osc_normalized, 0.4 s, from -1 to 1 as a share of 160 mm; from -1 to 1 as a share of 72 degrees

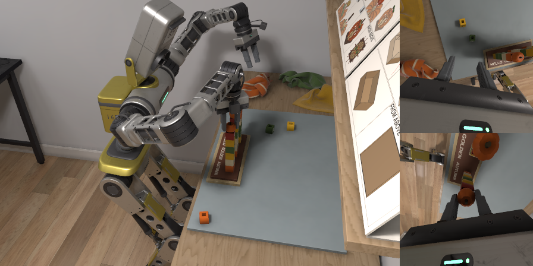R 374 -96 234, 0 0 -100, 86 51 0, 36. L 408 276 298, 34 -16 -93, -42 -91 0, 48. Base. Camera 549 -1208 1027, -20 78 -59, 97 22 -4

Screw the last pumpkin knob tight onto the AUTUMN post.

[0.000, 0.001, -0.002, 0.001, 0.000, -0.652, 1.00, 0.000, 0.000, 0.000, 0.000, 0.000, 0.000, 0.12, 0.000, 0.000, 0.000]
